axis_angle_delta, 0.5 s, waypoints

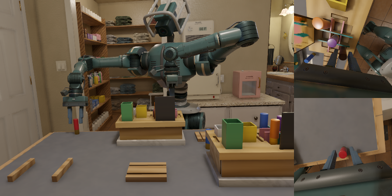R 518 -304 74, 24 11 -97, 42 -91 0, 41. L 348 132 166, 0 0 -100, -91 -42 0, 31. Base. Camera 1238 494 365, -86 -47 -18, -47 88 -4

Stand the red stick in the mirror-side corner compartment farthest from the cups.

right position: 0.0 0.0 -0.2; gripper: 0.1
left position: 0.0 0.0 0.0
